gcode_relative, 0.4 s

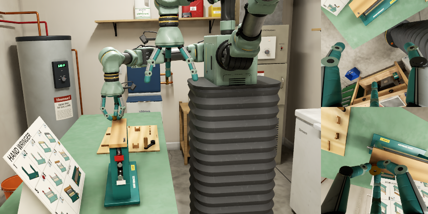R 532 131 233, 0 -1 -100, 17 99 -1, 21, tips 0 -17 146, 19 4 146, -11 16 146. L 317 413 426, 0 0 -100, 0 -100 0, 142, tips 0 82 147, 71 -41 147, -71 -41 147. Base. Camera 390 1333 539, -4 -97 -22, -100 5 -3

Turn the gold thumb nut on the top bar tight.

T1 G91 G1 X0.2 Y0.0 Z0.9 A-0.2 B0.1 C-12.9 S5.7
T1 M100 (thumb) 0.0 3.8 -1.8
T1 M100 (index) -4.6 0.6 -3.4
T1 M100 (middle) 1.9 -6.0 -3.9
